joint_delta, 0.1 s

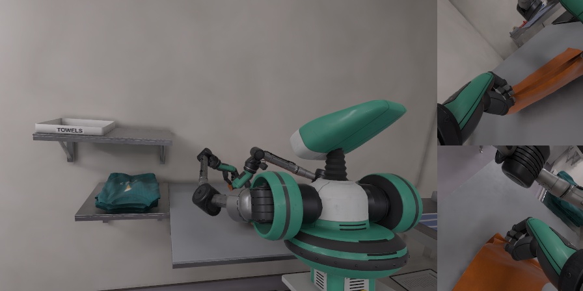R joints 95 -1 -70 86 83 -91 -6, 415 154 924, -2 -32 -95, 0 95 -32, 2, tips 18 43 123, 23 60 125, 5 59 125, -12 53 122, -28 55 109. L joints 78 27 -32 58 99 -94 -68, 626 148 923, 0 -32 -95, 1 95 -32, 1, tips 16 -45 121, 20 -62 126, 4 -59 125, -13 -54 122, -27 -55 109. Torso joints 162. Base. Camera -514 526 1354, 95 -24 -19, -22 -97 9

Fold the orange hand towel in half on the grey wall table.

R526472448459520532498498t502526486i497482492m500491496r500500500l500500500 L480509511481511499463499t503477488i499521492m501508496r500500500l500500500 B500500500
